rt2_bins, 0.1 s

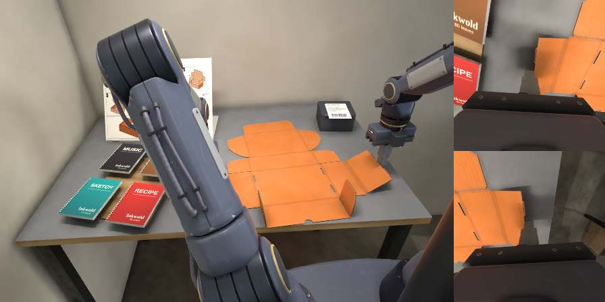R 456 -265 52, 0 -1 -100, 0 -100 1, 0. L 455 266 52, 0 1 -100, 0 -100 -1, 0. Base. Camera -176 226 596, 82 -5 -58, -10 -99 -6

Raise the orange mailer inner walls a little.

0 128 135 134 128 128 128 255 128 121 133 128 128 128 243 128 128 128
